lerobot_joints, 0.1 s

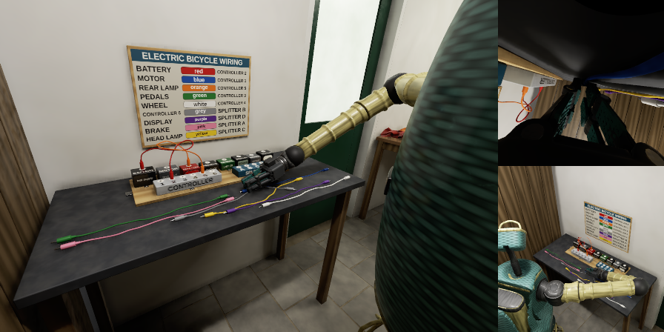R joints 98 71 46 116 19 -22 47, 634 -235 32, 35 87 -34, -93 38 0, 12. Torso joints 656. Base. Camera 194 378 408, 54 -75 -37, -80 -59 3
{"j1.pos": 98.0, "j2.pos": 71.2, "j3.pos": 45.8, "j4.pos": 115.7, "j5.pos": 18.6, "j6.pos": -22.4, "j7.pos": 47.1, "grip.pos": 10, "t1.pos": 656.3, "forward.pos": 0.0, "left.pos": 0.0, "turn_left.pos": 0.0}

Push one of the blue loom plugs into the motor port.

{"j1.pos": 98.6, "j2.pos": 71.1, "j3.pos": 45.4, "j4.pos": 115.9, "j5.pos": 18.2, "j6.pos": -21.8, "j7.pos": 47.4, "grip.pos": 0, "t1.pos": 656.0, "forward.pos": 0.0, "left.pos": 0.0, "turn_left.pos": 0.0}
